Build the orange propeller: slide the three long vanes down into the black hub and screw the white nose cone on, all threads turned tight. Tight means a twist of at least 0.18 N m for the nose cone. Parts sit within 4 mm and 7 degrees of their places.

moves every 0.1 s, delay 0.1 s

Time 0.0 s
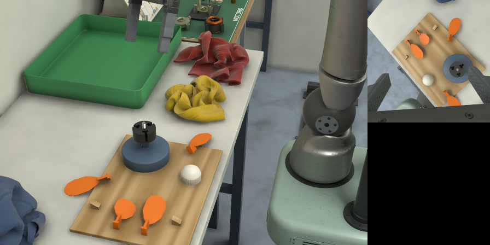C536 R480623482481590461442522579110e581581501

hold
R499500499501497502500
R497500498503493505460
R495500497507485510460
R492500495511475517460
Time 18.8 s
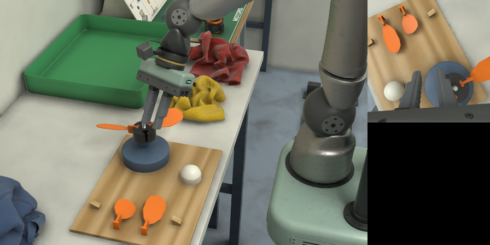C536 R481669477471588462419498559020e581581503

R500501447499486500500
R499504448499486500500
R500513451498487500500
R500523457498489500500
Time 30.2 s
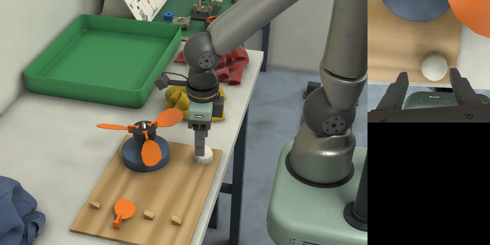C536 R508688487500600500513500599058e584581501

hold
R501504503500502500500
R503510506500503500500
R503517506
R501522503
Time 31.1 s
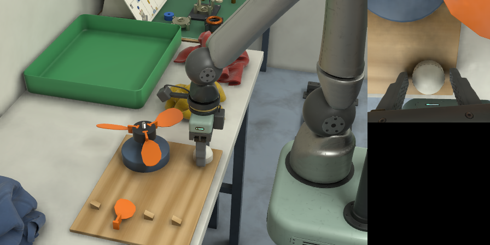C536 R509698489500600500516500599058e578581501

R500500500
R500500500500500500460
R500500500500500500460
R500500500500500500460
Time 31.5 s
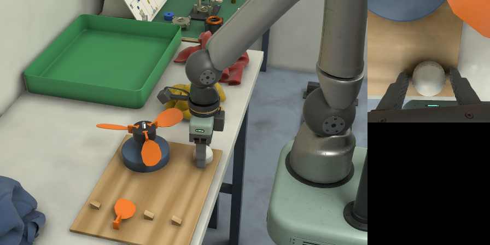C536 R509698489500600500515500599043e577581501

R500500500500500500490
R500500500500500500490
R500500500500500500490
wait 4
R500493500
R499484500
R497471501
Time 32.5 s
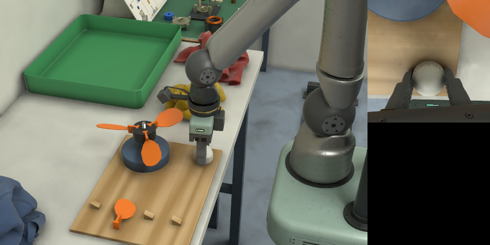C536 R509697489500600500515500599043e578581501

R492461501500501500500
R481454501500502500500
R468454501500502499500
R456465502500503499500
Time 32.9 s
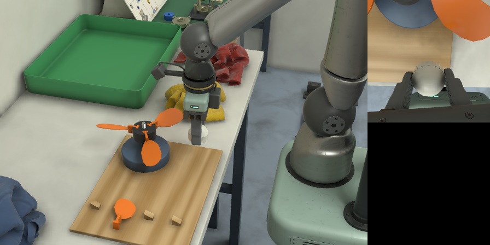C536 R502678489499600500517500599043e583581502

R450477503500503500500
R452488503500503500500
R460497502
R473501501500502501500
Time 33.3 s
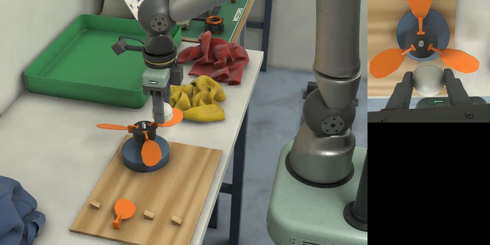C536 R484669490501600500521500598043e569582502

R485502501
R494505500
R498508500
hold
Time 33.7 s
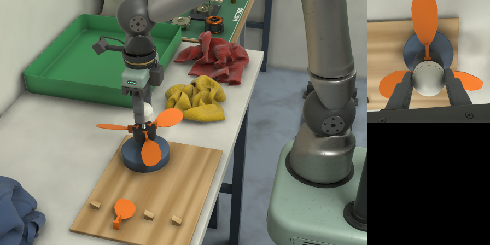C536 R476670491500600500523500597043e561583502

R501502500
hold
R500500500
hold
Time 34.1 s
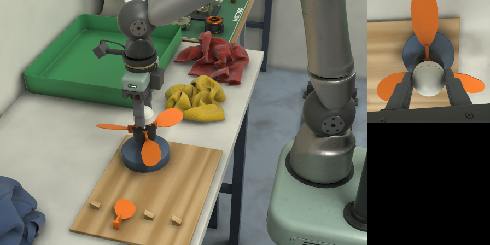C536 R476672491500600500523500597043e561583502

hold
R500502499
R500504499
R500505500
R500506500
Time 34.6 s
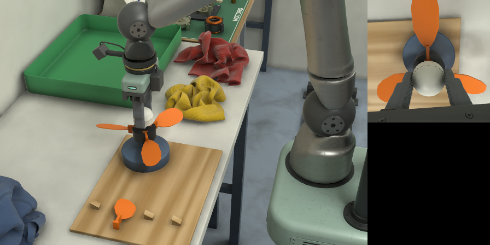C536 R476673490500600500523500597043e561583502

R500507500
R500506500
R500505500
hold
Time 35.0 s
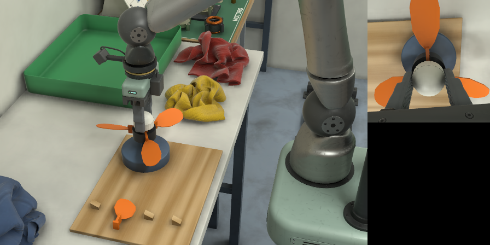C536 R476676490500600500523500597043e560583502

hold
R500500500500523500500
R500500500500546500500
R500500500500554500500
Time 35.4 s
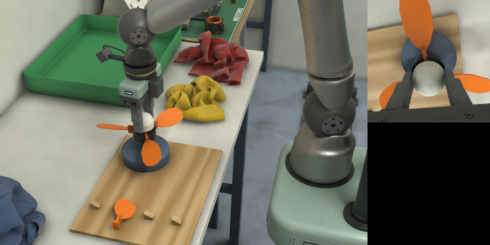C536 R476676490500600500554500584043e559584502

R500500500500554500500
R500500500500554500500
R500500500500554500500
R500500500500554500500
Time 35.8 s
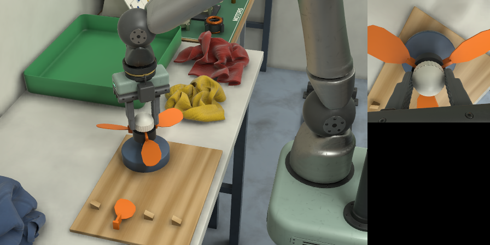C536 R476676490500600500596500526043e559584502

R500500500500554500500
R500500500500555500500
R500500500500555500500
R500500500500554500500
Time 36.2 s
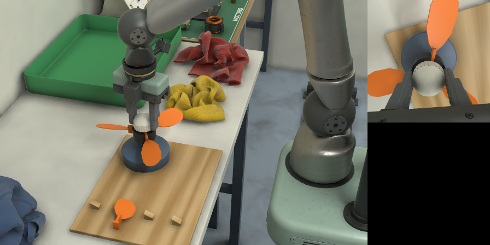C536 R476676490500600500584500446043e559584501

R500500500500554500500
R500500500500554500500
R500500500500554500500
R500500500500555500500
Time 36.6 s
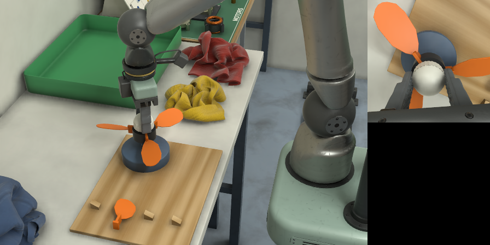C536 R476676490500600500517500402043e559584501

R500500500500555500500
R500500500500554500500
R500500500500554500500
R500500500500554500500
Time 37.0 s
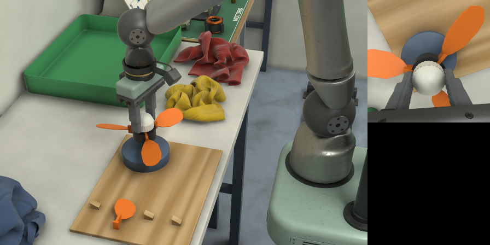C536 R476676490500600500439500421043e559584500

R500500500500555500500
R500500500500555500500
R500500500500554500500
R500500500500554500500
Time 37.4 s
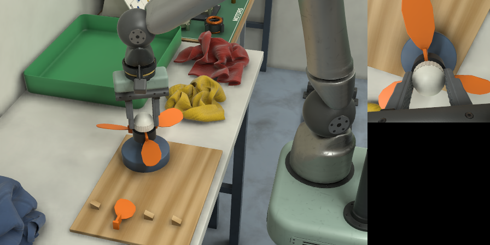C536 R476676490500600500400500503043e559584500

R500500500500555500500
R500500500500555500500
R500500500500550500500
R500500500501531500500
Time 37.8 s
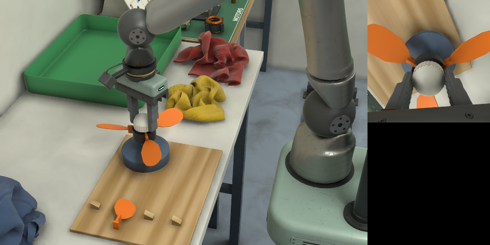C536 R476676490500600500427500568043e560584499

hold
R500500500500502500500
hold
hold
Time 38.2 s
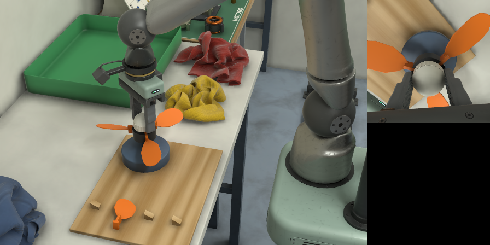C536 R476676490500600500441500581043e560584499

R500500500500500500510
R500500500500500500508
hold
hold
R500500500500496500500
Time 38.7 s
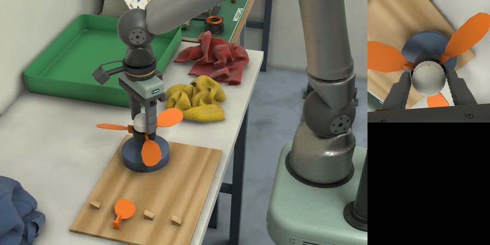C536 R476676490500600500441500581051e560584499

R500500500500477500500
R500500500500456500500
R500500500500447500500
R500500500500446500500
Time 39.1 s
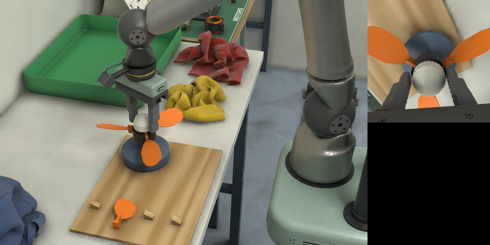C536 R476676490500600500412500547051e559584499

R500500500500446500500
R500500500500445500500
R500500500500446500500
R500500500500446500500
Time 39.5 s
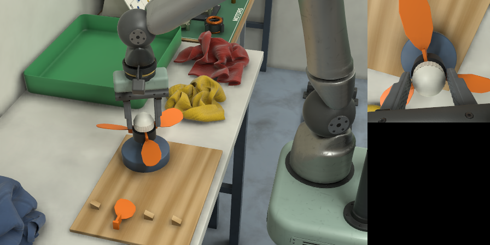C536 R476676490500600500403500476051e559584500

R500500500500446500500
R500500500500445500500
R500500500500445500500
R500500500500446500500
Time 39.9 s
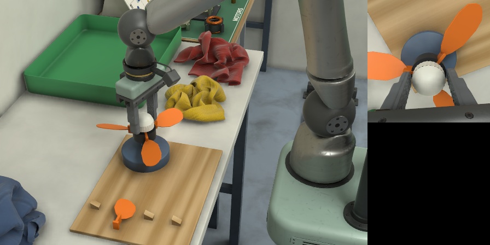C536 R476676490500600500462500407051e559584501

R500500500500446500500
R500500500500446500500
R500500500500446500500
R500500500500445500500
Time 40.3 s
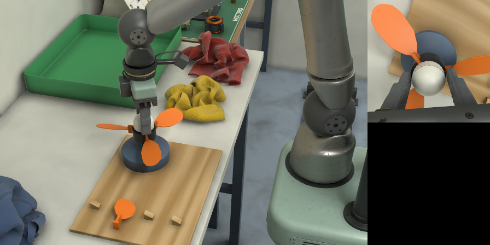C536 R476676490500600500543500410051e559584501

R500500500501445500500
R500500500501446500500
R500500500500446500500
R500500500500446500500
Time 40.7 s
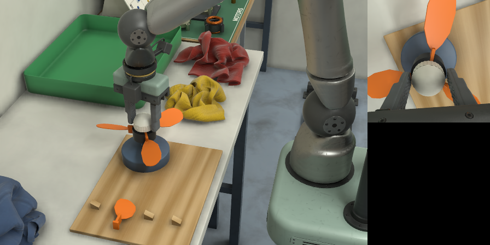C536 R476676490500600500592500461051e559584502

R500500500500445500500
R500500500500445500500e500500498
R500500500500446500500
R500500500500450500500
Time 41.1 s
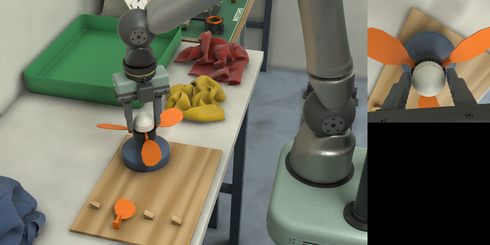C536 R476676491500600500591500543051e559584502

R500500501500469500500
R500500500500489500500
hold
R500500500500500500460
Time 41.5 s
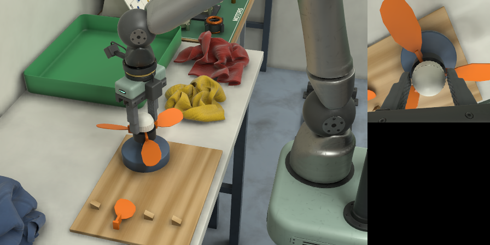C536 R476676490500600500560500580051e559584502

R500500500500500500460
R500500500500500500460
R500500500500501500490
R500500500500504500490
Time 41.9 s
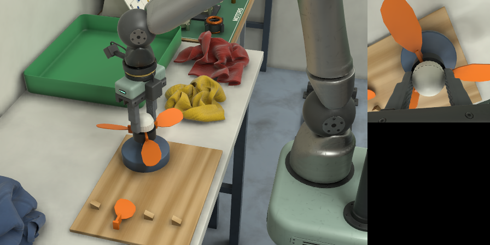C536 R476676490500600500560500580043e559584502

R500500500500523500490
R500500500500544500500
R500500500500553500500
R500500500500554500500
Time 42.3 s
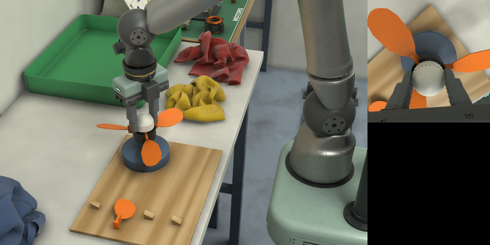C536 R476676490500600500584500555043e559584502

R500500500500554500500
R500500500500554500500
R500500500500554500500
R500500500500555500500
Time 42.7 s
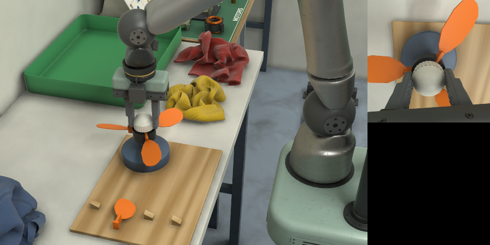C536 R476676490500600500594500465043e559584501

R500500500500554500500
R500500500500554500500
R500500500500555500500
R500500500500555500500
